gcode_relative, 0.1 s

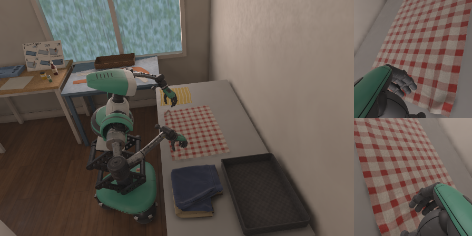R 430 -250 82, -8 -6 -100, 75 65 -10, 44, tips 15 18 124, 21 76 125, 4 76 125, -13 76 121, -28 79 110. L 429 239 80, -8 8 -99, -74 66 12, 43, tips 15 -18 124, 21 -76 125, 4 -76 125, -13 -77 122, -28 -79 110. Base. Camera 359 -1324 1173, 6 78 -62, 99 -13 -6

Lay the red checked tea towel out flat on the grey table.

T1 G91 G1 X2.4 Y1.8 Z5.7 A0.2 B-0.4 C0.8 S44.1
T2 G91 G1 X2.5 Y0.4 Z5.5 A-0.3 B-0.2 C-0.4 S43.6
